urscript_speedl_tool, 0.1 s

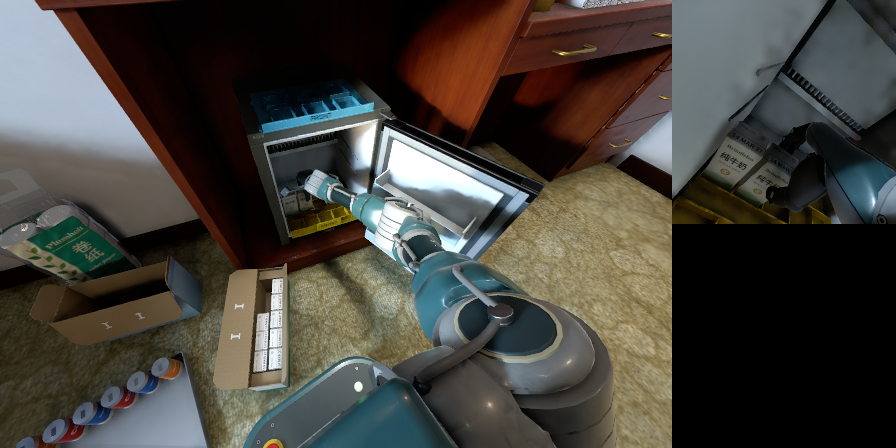R -123 663 677, -11 96 24, -34 -26 90, 54, tips 15 12 125, 24 81 126, 7 81 126, -10 41 60, -22 41 53. Base. Head -32 52. Camera 939, 0 79 61, 100 0 0

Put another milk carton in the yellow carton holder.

speedl(in_tool([0.000, 0.000, 0.000, 0.00, 0.00, 0.00]), a=5)
rq_move(113)
set_thumb([0.000, 0.000, 0.000])
set_index([0.000, 0.000, 0.000])
set_middle([0.000, 0.000, 0.000])
set_ring([0.000, -0.011, 0.014])
set_little([0.001, 0.005, 0.009])
set_base([0.000, 0.000, 0.00])
set_head([0.00, 0.00])
